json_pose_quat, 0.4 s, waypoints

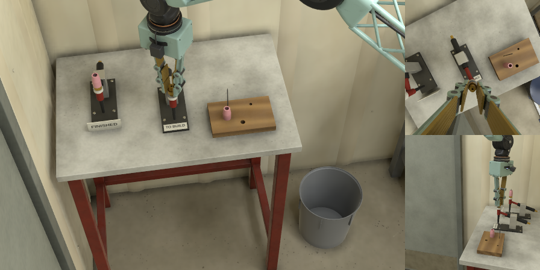R 666 766 174, 0 0 -100, -56 -83 0, 23. Camera -609 799 1593, 61 -5 -79, -13 -99 -3
{"arm": {"position": [0.666, 0.766, 0.174], "rotation": [0.000, 0.957, -0.290, 0.000], "gripper": 0.023}}

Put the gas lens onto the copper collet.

{"arm": {"position": [0.666, 0.767, 0.165], "gripper": 0.015}}
